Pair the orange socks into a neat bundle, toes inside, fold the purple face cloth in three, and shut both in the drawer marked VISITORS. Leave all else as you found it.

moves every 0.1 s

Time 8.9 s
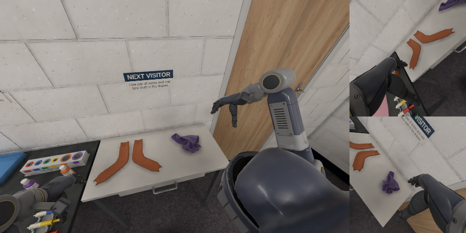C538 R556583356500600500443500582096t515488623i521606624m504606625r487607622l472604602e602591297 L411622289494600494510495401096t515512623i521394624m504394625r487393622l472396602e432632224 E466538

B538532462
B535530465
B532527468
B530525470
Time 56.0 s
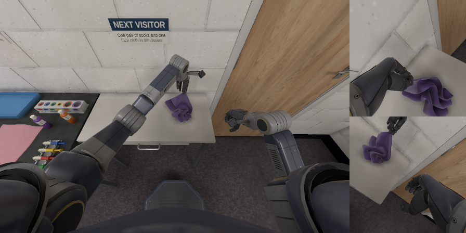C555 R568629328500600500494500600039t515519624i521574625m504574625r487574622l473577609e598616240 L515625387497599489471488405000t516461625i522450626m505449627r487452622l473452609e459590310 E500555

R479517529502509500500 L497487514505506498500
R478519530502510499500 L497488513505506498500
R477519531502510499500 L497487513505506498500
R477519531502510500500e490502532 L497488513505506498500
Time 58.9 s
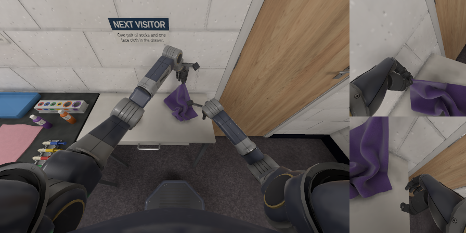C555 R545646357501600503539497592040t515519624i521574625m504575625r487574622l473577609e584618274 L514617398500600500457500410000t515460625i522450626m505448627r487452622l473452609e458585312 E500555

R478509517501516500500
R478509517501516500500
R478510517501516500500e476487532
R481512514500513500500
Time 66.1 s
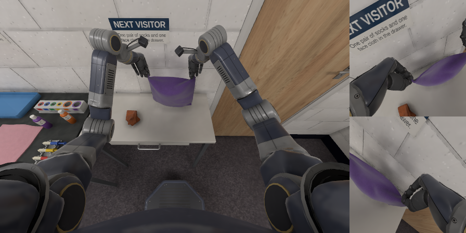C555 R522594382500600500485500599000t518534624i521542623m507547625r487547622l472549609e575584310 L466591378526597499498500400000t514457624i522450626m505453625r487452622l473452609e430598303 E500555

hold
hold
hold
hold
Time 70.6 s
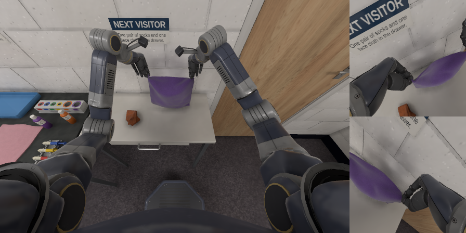C555 R522594382500600500485500599000t518534624i521543623m507547625r487547622l472549609e575584310 L466591378526597499498500400000t514457624i522450626m505453625r487452622l473452609e430598303 E500555

hold
hold
hold
hold
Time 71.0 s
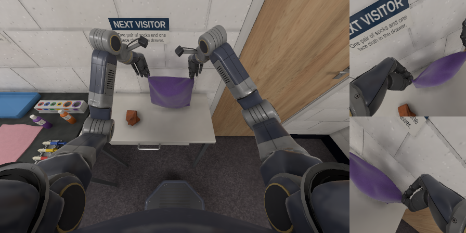C555 R522594382500600500485500599000t518534624i521543623m507547625r487547622l472549609e575584310 L466591378526597499498500400000t514457624i522450626m505453625r487452622l473452609e430598303 E500555

hold
hold
hold
hold
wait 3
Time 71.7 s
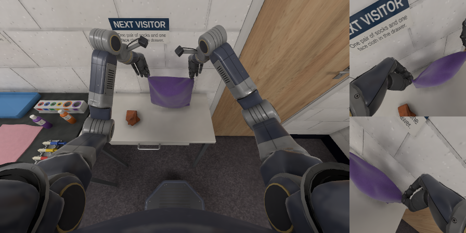C555 R522594382500600500485500599000t518534624i521543623m507547625r487547622l472549609e575584310 L466591378526597499498500400000t514457624i522450626m505453625r487452622l473452609e430598303 E500555

hold
hold
hold
hold
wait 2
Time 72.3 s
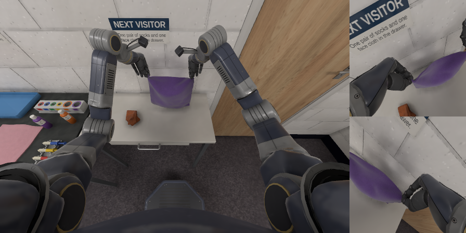C555 R522594382500600500485500599000t518534624i521543623m507547625r487547622l472549609e575584310 L466591378526597499498500400000t514457624i522450626m505453625r487452622l473452609e430598303 E500555

hold
hold
hold
hold
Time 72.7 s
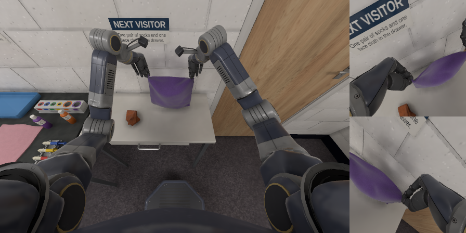C555 R522594382500600500485500599000t518534624i521543623m507547625r487547622l472549609e575584310 L466591378526597499498500400000t514457624i522450626m505453625r487452622l473452609e430598303 E500555

hold
hold
hold
hold
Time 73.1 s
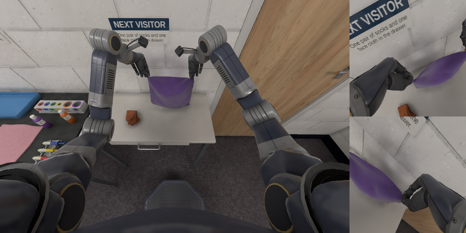C555 R522594382500600500485500599000t518534624i521543623m507547625r487547622l472549609e575584310 L466591378526597499498500400000t514457624i522450626m505453625r487452622l473452609e430598303 E500555

hold
hold
hold
hold
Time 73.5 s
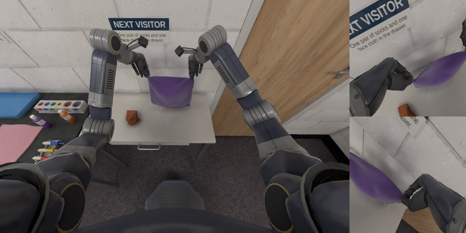C555 R522594382500600500485500599000t518534624i521543623m507547625r487547622l472549609e575584310 L466591378526597499498500400000t514457624i522450626m505453625r487452622l473452609e430598303 E500555

hold
hold
hold
hold
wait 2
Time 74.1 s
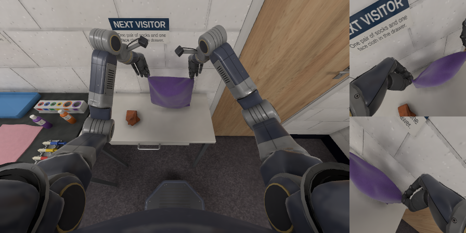C555 R522594382500600500485500599000t518534624i521543623m507547625r487547622l472549609e575584310 L466591378526597499498500400000t514457624i522450626m505453625r487452622l473452609e430598303 E500555

hold
hold
hold
hold
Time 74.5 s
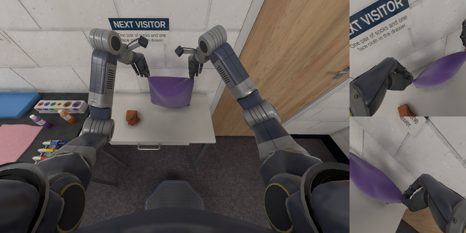C555 R522594382500600500485500599000t518534624i521543623m507547625r487547622l472549609e575584310 L466591378526597499498500400000t514457624i522450626m505453625r487452622l473452609e430598303 E500555

hold
hold
R500513496 L497513496
R500526492 L494526491
R500531481500501500500 L495530482500501500500
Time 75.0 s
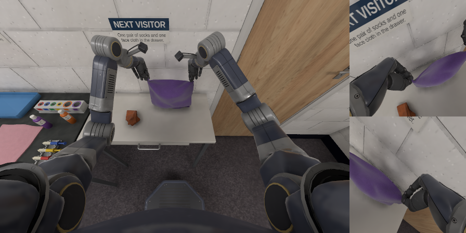C555 R522600380500600500485500599000t518534624i521543623m507547625r487547622l472549609e576588308 L464597376526597499498500400000t514457624i522450626m505453625r487452622l473452609e429603300 E500555

R500529470 L498528473
R500528464500501500500e510526479 L499528467500501500500
R500528463499501500500 L500528466500502500500
R500528464498502500500 L500528467498502500500
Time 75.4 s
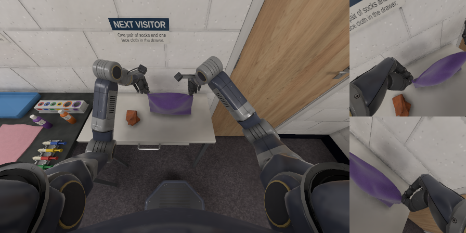C555 R522613366500600500487500599000t518534624i521543623m507547625r487547622l472549609e580601299 L464609364526597499496500400000t514457624i522450626m505453625r487452622l473452609e429615287 E500555

R500529465496502499500 L500528468496502500500
R500529466496501499500 L500529469495501500500
R500529466496501499500 L500529469496501501500e504517469
R500528467496501500500e502519476 L500528469496502501500
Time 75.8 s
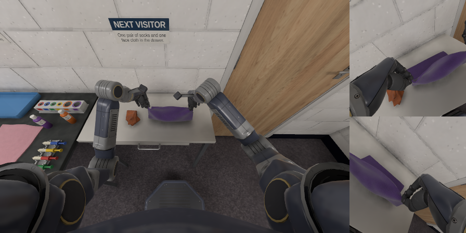C555 R522626351500600495489505599000t518534624i521543623m507547625r487547622l472549609e581611288 L464622350525596493494495400000t514457624i522450626m505453625r487452622l473452609e432624273 E500555

R500528468496501500500e501517475 L500528471496502500500
R500529470496501499500 L500529472496501500500
R500529471496501499500 L500529473496501500500
R500528471496501500500 L500528473497501501500
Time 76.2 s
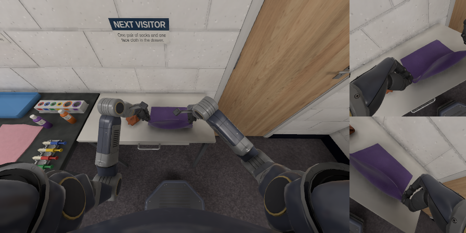C555 R522638338501599489491511599000t518534624i521543623m507547625r487547622l472549609e580619275 L464635338525596487492489401000t514456624i522450626m505453625r487452622l473452609e437630258 E500555

R500526473497501500500 L500526475497501501500
R499516482 L500516484
R499505493499500499500
hold
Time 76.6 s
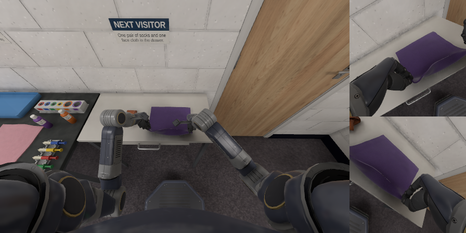C555 R522645331501599487492513599000t518534624i521543623m508547625r487547622l472549609e578624266 L464642331525596485491486401000t514456624i522450626m505453625r487452622l473452609e442631249 E500555

R500500501
L500500499
hold
R501499498
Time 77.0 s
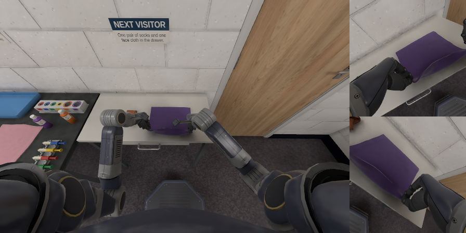C555 R522646331501599486492514599000t518534624i521543623m508547625r487547622l472549609e578624266 L464642331524596484491486401000t514456624i522450626m505453625r487452622l473452609e442631249 E500555

hold
R500499499
hold
hold
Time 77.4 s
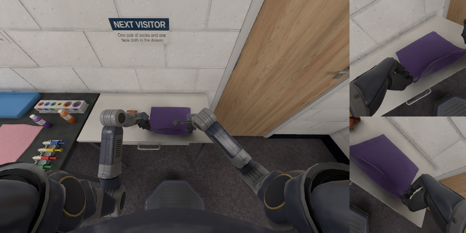C555 R522645331501599486492514599000t518534624i521543623m508547625r487547622l472549609e578624266 L464642331524596484491486401000t514456624i522450626m505453625r487452622l473452609e442631249 E500555

hold
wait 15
R497502508500501500500 L495501510500501500500
R494504517500502500500 L490504521500502500500
R495505523502502500500e501493517 L491507527502502499500r500501500
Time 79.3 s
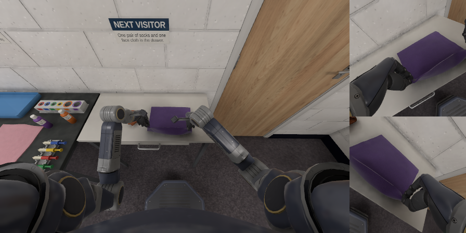C555 R520647336501599486493514599000t518534624i521543623m508547625r487547622l472549609e578623270 L461643338524596484489486402000t514456624i522450626m505453625r487452622l473452609e440631253 E500555

R497506525505501501500e502494511 L494509527505501499500
R500507523506501501500 L497511524506500500500
R501509519506500501500 L499513521506500500500
R501511515506500500500 L499515519505500499500
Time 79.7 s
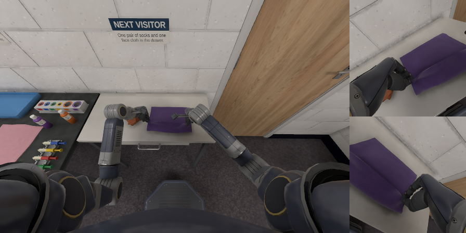C555 R520651346500600494494506600000t518534624i521543623m508547626r487547622l472549609e578621273 L460649348525596491488494401000t514456624i522450626m505453625r487453622l473452609e438630256 E500555

R501514512505500500500 L499518517505500499500
R500515510504500500500 L499519516505500500500
R500514509504500500500t500525490 L499518514504500500500t504472486r500499500l500499500
R500508505t499518494i499497498m497498497r500505501l499505501 L499511508t503482492i498510496m499500498r500494501l498495501
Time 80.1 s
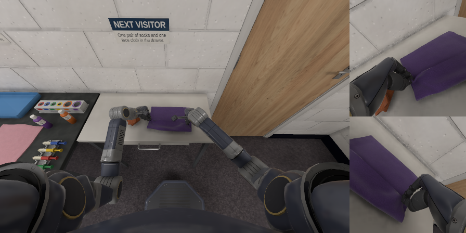C555 R520657351500600500494500600000t518534624i521543623m507547626r487547622l472549609e578622271 L459657355526597496488499401000t514456624i522450626m505453625r487453622l473451609e438630257 E500555

Rt498502499i500512502m497510500r500511500l499513501 Lt502503499i499492501m499488501r500489501l497483501
Rt497491501i501524503m498519500r499520500l500521501 L500500499501499500500t501518500i500484500m499479500r499481501l500479500
Rt498486502i500523502m499515500r500515500l501515500 Lt502521501i499481500m500480502r500487500
Rt498488502i499517501m499514500r501509499l501507499 Lt502521501i498483498m500485500r501492499
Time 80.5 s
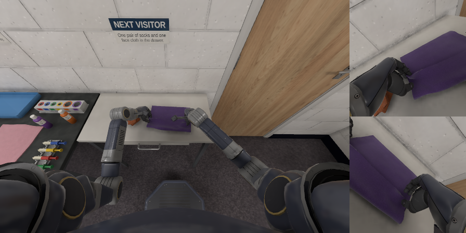C555 R520657351500600500494500600024t515526625i522566626m504564625r487566622l472569610e577623271 L459657356526597497489500401025t515473624i522433626m504433626r487435622l472430610e438630257 E500555

Ri499506499m499507500r501505500l501504499 Lt500508501i498489498m500491500r501494499l501497499
Rt500499500m500504500 Lt500501500i498493498m500495499
Rr500503500 Lt500497500i499497499
Lt500491499i500500501m500501500r500501500l500501500
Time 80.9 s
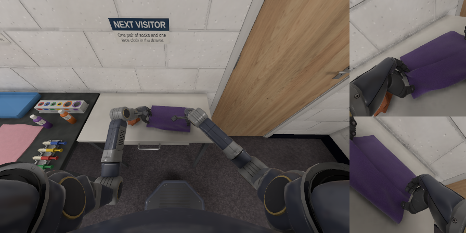C555 R520657351500600500494500600031t515524625i521569625m504570625r488570622l472572610e578623271 L459657356526597497489500401036t515476624i520425624m504426625r487431622l473429609e438630257 E500555

Lt501482496i500507500m500505499r500501500
Lt502474492i500513499m501509499
Lt502476491i500514498m501508498
Lt501490496i500508498r500502500l500502500
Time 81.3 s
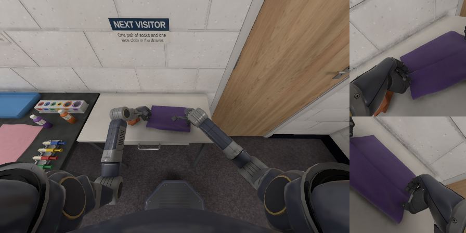C555 R520657351500600500494500600031t515524625i521569625m504570625r488570621l472572610e578623271 L459657356526597497489500401002t517452618i521435624m504434624r488432622l473430609e438630257 E500555

Lt498525507i500495502m500496502r500498500l500498500
Lt498530507i500494502m500495502r500498500l500498500
Li500493502m500494502
Lt499507501i500496501m500497501
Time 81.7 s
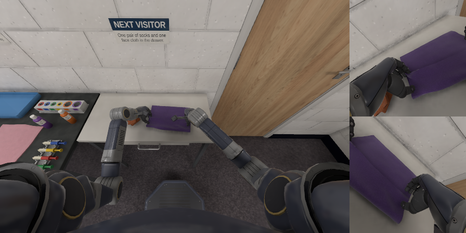C555 R520657351500600500494500600031t515524625i521569625m504570625r488570621l472572610e578623271 L459657356526597497489500401035t515480625i521430626m504429626r487430622l473428609e438630257 E500555

Lt500498500
hold
Lm500502500
R500496499t500495500i500505501m500505500r500505500l500505500 L501496499t500504500i499495500m500497500r500495500l500495500
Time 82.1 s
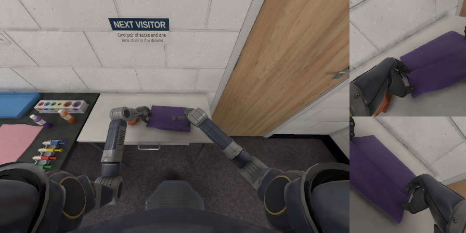C555 R520657351500600500494500600031t515524625i521569625m504570625r488570621l472572610e578623271 L459657356526597497489500401033t515476625i521429626m504428626r487430622l473428609e438630257 E500555

R500483501 L501483501i499494500
R501472506i500504500e506490519 L501472505m500496499
R501475515500500501500e506486524 L504475513501500503500i500497499
R502485525501500501500 L507485521502500507500
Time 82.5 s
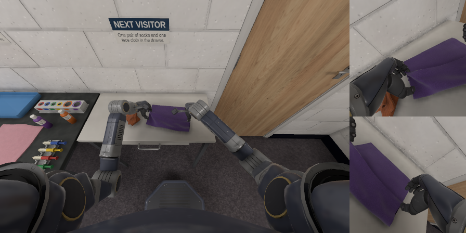C555 R521648356500600500494500600040t515519625i521574625m504575625r488575622l472576610e579619278 L461648360522597498489501401042t515480625i521423625m504423626r487425622l473424609e436629263 E500555

R503496534 L509495530502500511500
R503503540502500500500 L511502536503500512500m500501499
R503506543 L512504538504500513500i499500500m501502499
R504505539502500501500e495484523 L510504534504500512500i500501500
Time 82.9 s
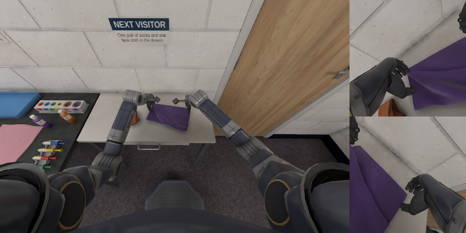C555 R522649371500600502494498600040t515519625i521574625m504575625r488575622l472576610e577613288 L464649374507600501488502401042t515481625i521423625m504424625r487425622l472423609e434623276 E500555

R503502523 L506502519503500507500m501502500
R501500506502500500500 L502500505i500501500m500502500
Li500501500m500502500
hold
